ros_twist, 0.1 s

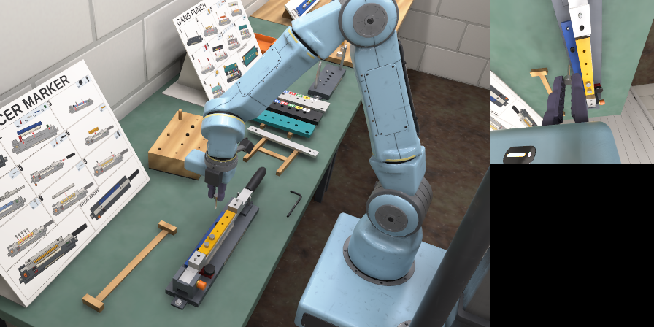R 424 123 982, 0 0 -100, -100 -1 0, 10. Base. Camera 85 862 1717, 28 -73 -62, -90 -42 9

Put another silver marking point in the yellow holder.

twist: {linear: {x: -0.065, y: 0.101, z: -0.046}, angular: {x: 0.00, y: 0.00, z: 0.00}}
gripper: {position: 0.000}
cmd_vel: {linear: {x: 0.000, y: 0.000}, angular: {z: 0.00}}
